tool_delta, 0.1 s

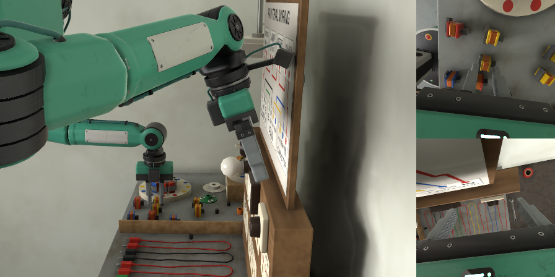R 79 244 680, 35 94 0, -1 0 -100, 110. L -160 597 1280, 0 100 0, 100 0 4, 25. Base. Camera 653, 0 30 96, 100 -1 0

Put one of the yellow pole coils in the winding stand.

R500500500 L501499510500500500500 B500500500
